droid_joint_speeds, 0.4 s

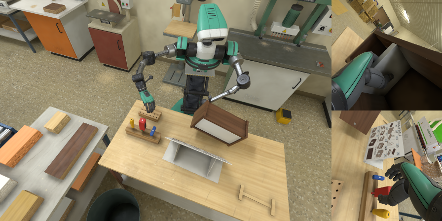R joints 96 57 -73 62 104 -73 -53, 624 -390 279, 15 -10 -98, 61 79 1, 57, tips 15 11 124, 21 83 125, 4 83 125, -12 83 122, -28 85 110. L joints 88 20 -119 90 -4 -105 -147, 627 126 182, 99 -10 6, -10 -100 -2, 7, tips 22 -38 123, 20 -63 127, 4 -58 125, -12 -53 120, -27 -51 108. Torso joints 266. Base. Camera 1337 -215 1209, -60 -4 -80, -11 99 3

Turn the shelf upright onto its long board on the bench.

[0.00, 0.00, 0.00, -0.01, 0.00, 0.00, 0.00, 0.41, 0.000, 0.000, 0.000, 0.000, 0.000, 0.000, 0.000, 0.000, 0.000, 0.000, 0.000, 0.000, 0.000, 0.000, 0.000, -0.13, -0.09, -0.29, -0.32, -0.21, -0.02, -0.06, 1.00, 0.000, 0.000, 0.000, 0.000, 0.000, 0.000, 0.000, 0.000, 0.000, 0.000, 0.000, 0.000, 0.000, 0.000, 0.000, 0.000, 0.000, 0.000, 0.000]
